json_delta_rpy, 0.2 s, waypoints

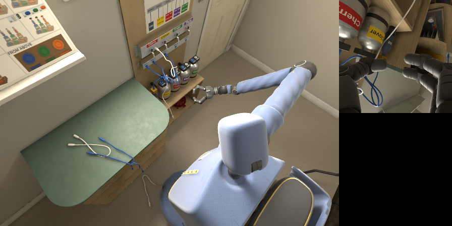R 567 -532 751, 64 64 -43, -77 59 -26, 30, tips 0 -27 158, 15 25 160, -15 25 160. Base. Camera 152 232 1950, 32 -36 -88, -69 -72 5

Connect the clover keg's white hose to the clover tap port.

{"arm": {"position": {"x": -5.4, "y": 17.4, "z": -67.8}, "rotation": {"roll": -1.1, "pitch": 8.8, "yaw": -5.1}, "thumb": {"thumb_x": 0.0, "thumb_y": 0.1, "thumb_z": 0.0}, "index": {"index_x": 0.0, "index_y": -0.1, "index_z": 0.1}, "middle": {"middle_x": 0.0, "middle_y": -0.1, "middle_z": 0.1}}}
